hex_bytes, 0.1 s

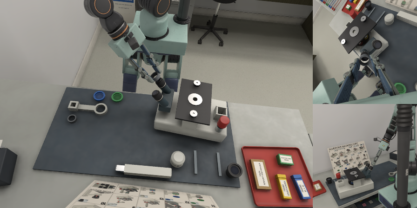R 15 544 503, 56 82 -11, -58 29 -76, 35. Base. Camera 767, 4 83 56, 100 -5 0

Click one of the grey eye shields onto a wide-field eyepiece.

8027FD813800800800D7B800800800
